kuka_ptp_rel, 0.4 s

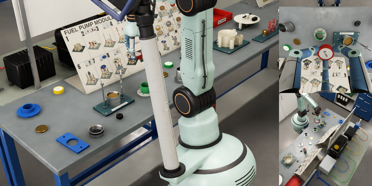R joints 6 -18 113 0 73 -66, 297 -32 203, 0 -1 -100, 50 87 -1, 42, tips 0 -28 146, 25 15 146, -25 14 146. Torso joints 144. Base. Camera -821 972 910, 64 -57 -51, -69 -72 -5

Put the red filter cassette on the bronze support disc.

PTP_REL {A1 -17.88, A2 3.19, A3 -1.71, A4 -3.48, A5 -0.91, A6 18.60}
GRIP(27.3)
